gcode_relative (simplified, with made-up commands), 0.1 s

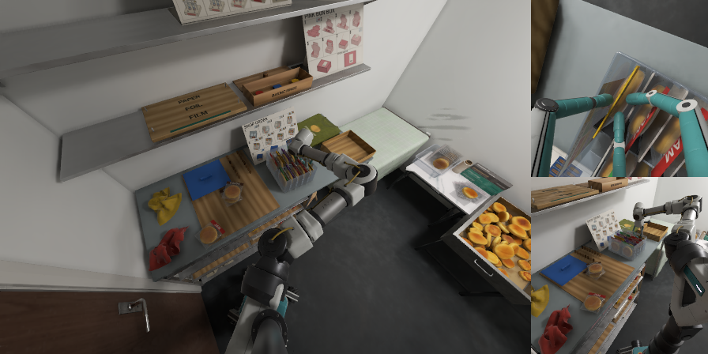R 21 -835 131, -21 -23 -95, 68 67 -31, 20, tips 0 -16 199, 14 8 200, -14 8 199. Base. Head -68 56. Camera 13 -79 1054, 21 -51 -84, -93 -37 0

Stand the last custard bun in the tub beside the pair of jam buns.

G91 G1 X0.0 Y0.0 Z0.0 A0.0 B0.0 C0.0 S10.8
